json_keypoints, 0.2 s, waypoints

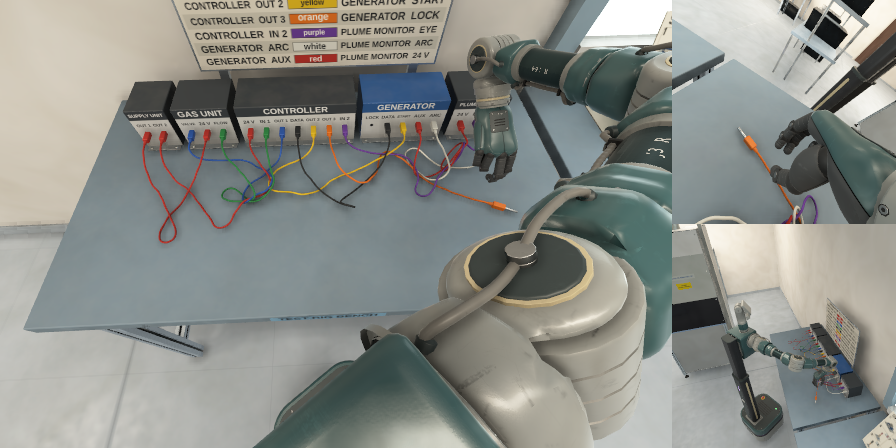R 252 -589 902, -11 -9 -99, -83 56 4, 23, tips 15 28 124, 24 66 126, 6 66 125, -10 40 66, -21 39 60. Base. Head -37 60. Camera 104 -47 1439, 39 -30 -87, -61 -79 0
{"arm": {"points": [265.0, -578.2, 1020.6, 269.8, -601.1, 900.9, 234.1, -577.0, 902.6], "thumb": [14.9, 28.2, 124.1], "index": [23.9, 66.1, 125.5], "middle": [6.2, 66.4, 125.2], "ring": [-9.7, 39.9, 65.9], "little": [-21.3, 38.8, 59.9]}, "base": [0.0, 0.0, 0.000], "head": [-0.653, 1.052]}

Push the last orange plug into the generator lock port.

{"arm": {"points": [227.5, -580.7, 988.0, 224.8, -602.8, 868.1, 199.8, -567.7, 870.0], "thumb": [15.1, 27.5, 124.2], "index": [24.0, 66.8, 125.6], "middle": [6.4, 65.8, 125.2], "ring": [-9.7, 39.8, 65.9], "little": [-21.3, 39.1, 59.0]}, "base": [0.1, 0.1, 0.000], "head": [-0.652, 1.051]}
